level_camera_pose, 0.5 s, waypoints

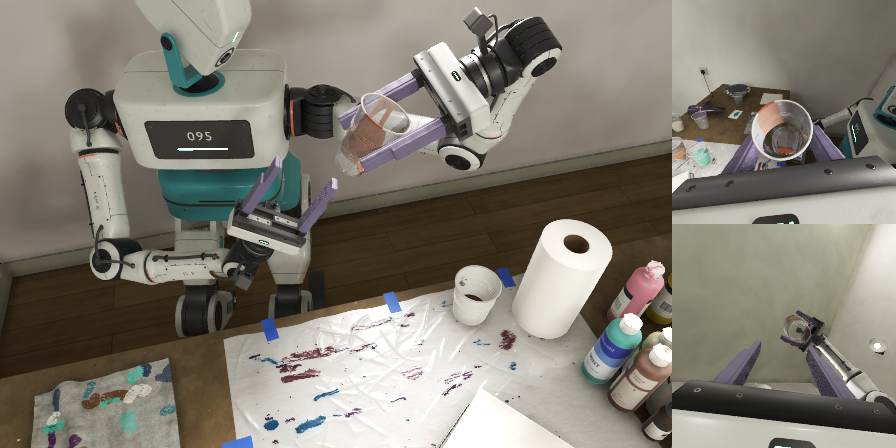R -54 555 609, 50 -87 -4, 87 50 3, 85. L 28 459 578, -88 39 -26, -36 -20 91, 69. Camera 1652, -1 74 68, 100 1 0
R486639402550413496587550503085 L507615394412539474464480591069

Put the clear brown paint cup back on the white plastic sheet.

L525622385429547448433475570068
